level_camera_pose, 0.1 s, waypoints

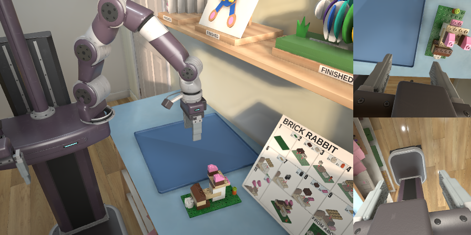R -464 482 487, 0 100 0, -90 0 -43, 94. L 30 515 748, 1 100 0, 31 -1 -95, 70. Base. Camera 742, -2 52 85, 100 5 0
R384620372500600500410500457094 L508629437501600500531499405070 B500500500

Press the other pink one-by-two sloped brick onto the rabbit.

R384621372500600500410500457094 L507630438500600500531500405070
